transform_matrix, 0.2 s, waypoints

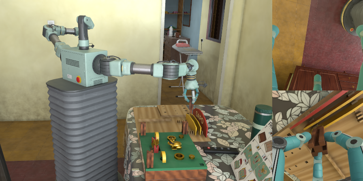R 491 -535 182, 9 -8 -99, -95 28 -11, 28, tips 0 -22 146, 19 10 146, -19 12 146. L 360 502 338, 0 0 -100, 0 -100 0, 142, tips 0 82 147, 71 -41 147, -71 -41 147. Base. Camera -886 -1297 737, 70 65 -30, 68 -73 1
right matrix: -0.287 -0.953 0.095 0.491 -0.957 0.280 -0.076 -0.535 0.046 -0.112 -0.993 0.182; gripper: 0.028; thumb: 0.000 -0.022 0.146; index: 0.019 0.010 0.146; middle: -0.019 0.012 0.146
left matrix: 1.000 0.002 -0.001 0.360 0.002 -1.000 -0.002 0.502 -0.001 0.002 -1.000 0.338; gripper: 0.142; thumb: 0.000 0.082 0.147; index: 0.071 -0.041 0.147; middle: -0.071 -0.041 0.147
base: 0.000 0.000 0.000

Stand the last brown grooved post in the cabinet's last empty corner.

right matrix: -0.456 -0.887 0.078 0.420 -0.889 0.449 -0.092 -0.585 0.047 -0.111 -0.993 0.184; gripper: 0.013; thumb: 0.000 -0.008 0.139; index: 0.002 0.001 0.136; middle: -0.003 0.000 0.137
left matrix: 1.000 0.002 -0.002 0.361 0.002 -1.000 -0.002 0.502 -0.002 0.002 -1.000 0.338
